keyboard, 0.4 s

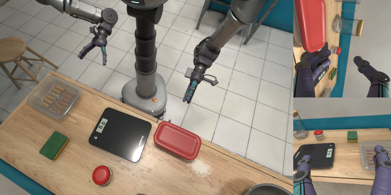R -202 458 388, -32 29 -90, -94 0 33, 83, tips 0 -50 96, 8 49 97, -8 49 97. L 132 465 227, -40 36 -84, -16 -93 -32, 32, tips 0 22 96, 8 -21 97, -8 -21 97. Camera 657, 0 89 45, 100 0 0

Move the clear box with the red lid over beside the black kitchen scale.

R> f43 L> a1 f43
